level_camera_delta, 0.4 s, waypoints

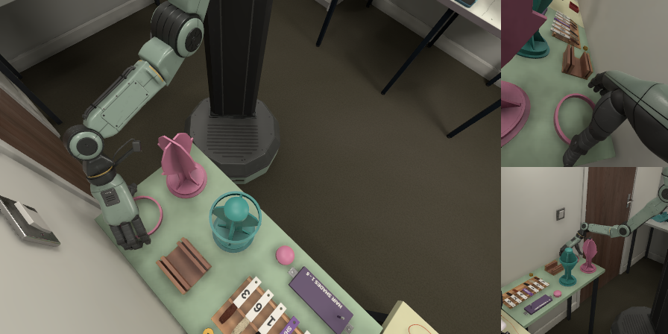R -259 785 182, 6 100 1, 34 -1 -94, 115, tips 19 -29 138, 27 141 139, 5 141 140, -16 142 136. Base. Camera 824, 7 92 40, 100 -8 0

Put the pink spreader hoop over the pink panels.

R500522500500500500500t500495498i500495503m500497503r500495503 B500500500
